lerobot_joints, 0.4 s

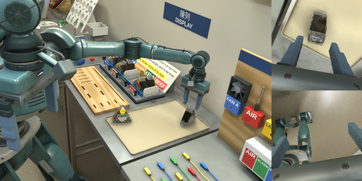R joints 166 57 -127 99 -49 115 -142, 324 -331 412, 0 0 -100, 0 -100 0, 110. L joints 85 37 -77 52 81 -95 -102, 603 348 107, 0 0 -100, -90 44 0, 49. Torso joints 383. Base. Camera 591 -670 725, -20 84 -50, 96 27 7
{"right_j1.pos": 166.4, "right_j2.pos": 57.3, "right_j3.pos": -127.1, "right_j4.pos": 98.7, "right_j5.pos": -48.8, "right_j6.pos": 115.1, "right_j7.pos": -142.3, "right_grip.pos": 100, "left_j1.pos": 85.2, "left_j2.pos": 37.3, "left_j3.pos": -77.5, "left_j4.pos": 52.1, "left_j5.pos": 81.2, "left_j6.pos": -95.2, "left_j7.pos": -101.9, "left_grip.pos": 45, "t1.pos": 383.3, "forward.pos": 0.0, "left.pos": 0.0, "turn_left.pos": 0.0}

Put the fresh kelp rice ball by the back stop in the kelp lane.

{"right_j1.pos": 166.4, "right_j2.pos": 57.3, "right_j3.pos": -127.1, "right_j4.pos": 98.8, "right_j5.pos": -48.8, "right_j6.pos": 115.1, "right_j7.pos": -142.3, "right_grip.pos": 100, "left_j1.pos": 83.5, "left_j2.pos": 37.3, "left_j3.pos": -79.4, "left_j4.pos": 52.0, "left_j5.pos": 81.9, "left_j6.pos": -92.0, "left_j7.pos": -102.9, "left_grip.pos": 40, "t1.pos": 383.5, "forward.pos": 0.1, "left.pos": 0.0, "turn_left.pos": 0.0}
